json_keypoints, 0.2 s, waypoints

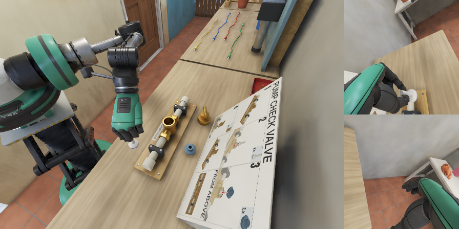R 547 -90 1046, 0 0 -100, 96 -30 0, 96, tips 15 -12 123, 21 106 124, 4 106 125, -13 107 122, -28 104 102. L 466 289 1006, 2 -1 -100, -79 61 -2, 3, tips 15 -32 124, 16 -54 126, 7 -45 63, -10 -42 56, -22 -42 51. Base. Camera 755 261 1396, -55 35 -76, 59 81 -5
{"right": {"points": [547.1, -90.6, 1166.5, 491.6, -73.3, 1046.5, 602.4, -107.6, 1046.4], "thumb": [15.0, -12.0, 123.1], "index": [21.1, 105.6, 124.2], "middle": [4.0, 106.3, 125.3], "ring": [-12.5, 106.7, 121.6], "little": [-28.1, 104.4, 102.2]}, "left": {"points": [463.7, 290.5, 1125.8, 456.7, 296.4, 1005.6, 474.6, 282.6, 1006.0], "thumb": [15.0, -32.1, 124.4], "index": [16.2, -54.1, 125.7], "middle": [6.6, -45.2, 62.8], "ring": [-10.3, -42.0, 56.1], "little": [-21.9, -42.0, 50.9]}, "base": [0.0, 0.0, 0.000]}

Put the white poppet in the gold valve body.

{"right": {"points": [547.0, -90.6, 1166.6, 491.5, -73.3, 1046.6, 602.3, -107.7, 1046.5]}, "left": {"points": [451.6, 350.1, 1125.0, 445.3, 356.8, 1004.9, 461.2, 344.6, 1005.1], "thumb": [16.2, -41.3, 122.0], "index": [17.7, -44.8, 122.4], "middle": [6.6, -44.8, 62.9], "ring": [-10.6, -42.3, 55.9], "little": [-21.5, -42.1, 50.7]}}
